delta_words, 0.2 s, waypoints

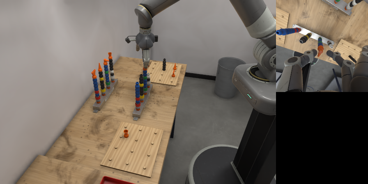R 26 598 1085, -1 100 6, -9 -6 99, 30, tips 0 -28 176, 30 124 158, 0 25 178, -30 123 158. Base. Camera 840, -1 60 80, 100 2 0

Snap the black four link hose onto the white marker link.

R right 15 up 20 away 32 ccw 7t500499500i500501499m500500500r500501499 B500500500
